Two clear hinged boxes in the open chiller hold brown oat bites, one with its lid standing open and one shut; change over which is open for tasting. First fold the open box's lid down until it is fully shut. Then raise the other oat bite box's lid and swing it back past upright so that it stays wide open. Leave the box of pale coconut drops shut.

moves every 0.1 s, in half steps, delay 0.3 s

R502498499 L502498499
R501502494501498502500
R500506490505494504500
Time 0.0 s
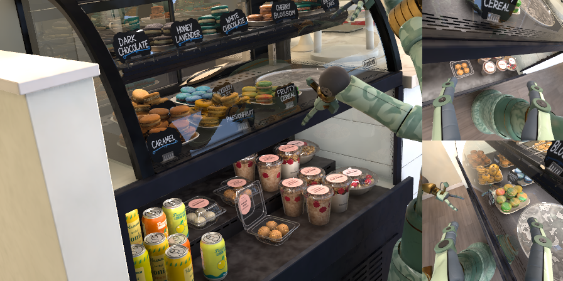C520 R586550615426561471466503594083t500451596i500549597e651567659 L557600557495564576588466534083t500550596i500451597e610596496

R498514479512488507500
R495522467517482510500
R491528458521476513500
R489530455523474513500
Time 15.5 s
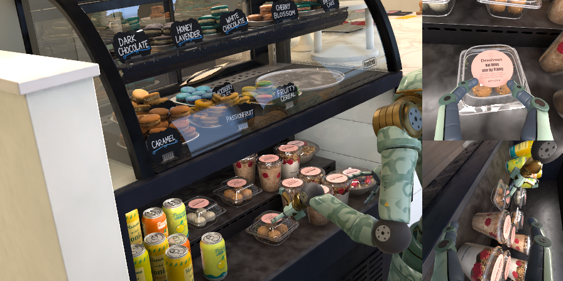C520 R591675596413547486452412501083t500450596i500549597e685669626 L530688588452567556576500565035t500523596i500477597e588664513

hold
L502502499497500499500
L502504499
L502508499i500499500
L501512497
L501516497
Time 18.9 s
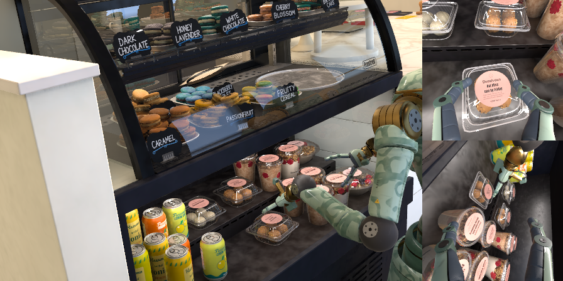C520 R570659602411545496455411502083t500450596i500549597e658673625 L524681593455562564583501556051t500531596i500469597e578661513

R403500538509524510500e426482486 L465504528513526515500
R406502539509520508500 L465504528513524513500
R415508543506514506500 L464502526513522513500
R423512546503508503500 L468502523511520513500
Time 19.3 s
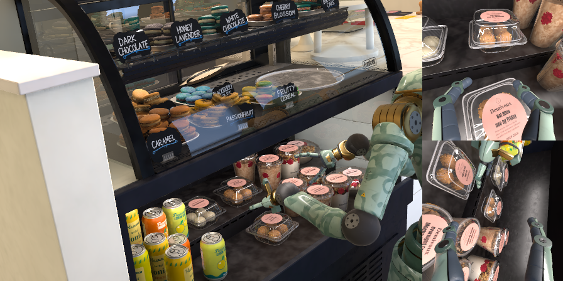C520 R548659610409539516461408503083t500450596i500549597e641670621 L516682600463551578592506540051t500531596i500469597e567656514

R430516548503504501500 L476500516508514510500
R439516545 L487498511506510504500
R456512533 L498498507503506503500
R473506521
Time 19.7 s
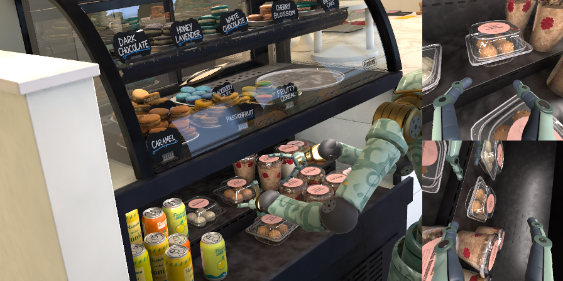C520 R530662620410536524463407502083t500450596i500549597e629665620 L509683604471542586596511527051t500531596i500469597e558650518

R487502511
hold
hold
hold
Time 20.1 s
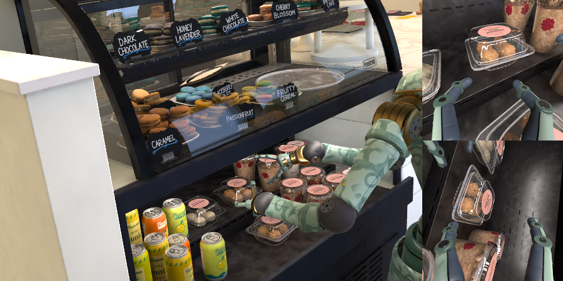C520 R523664625410536524463407502083t500450596i500549597e624661622 L508683605472540587596512525051t500531596i500469597e558651519

hold
L502496499
L504494499
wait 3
R498502507 L500498506
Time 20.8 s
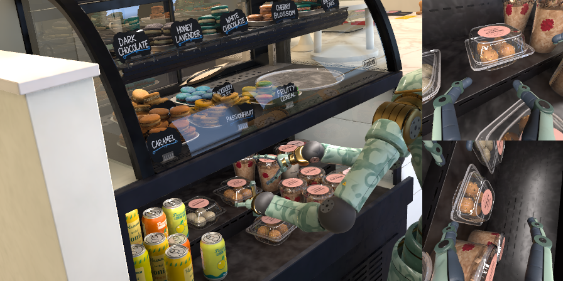C520 R523664625410536524464407502083t500450596i500549597e624661622 L508682605472540587596512525051t500531596i500469597e558651519

R494506513 L494500513
R485512520 L488502521
R480516523 L485502526
R481516525 L485502526
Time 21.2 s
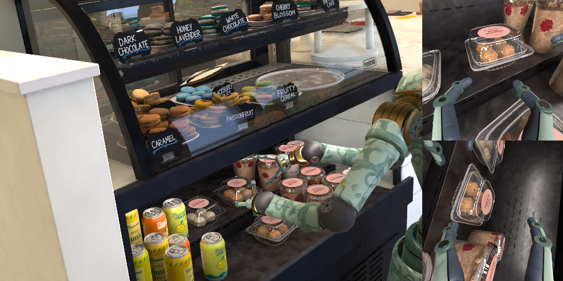C520 R522665626410536524464407502083t500450596i500549597e623660622 L508682606472540587596512525051t500531596i500469597e558651520

R485514524 L485502524
R485510520 L488500521500502500500
R489508516 L489498518
R493506511 L492496513
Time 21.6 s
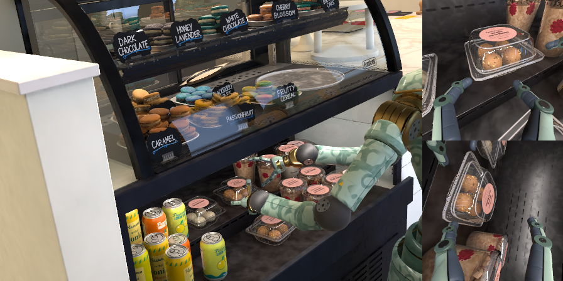C520 R518668631410536524464407502083t500450596i500549597e620657623 L504684611472540587596512525051t500531596i500469597e556654527

R496504508 L495498510
hold
R501500502
hold
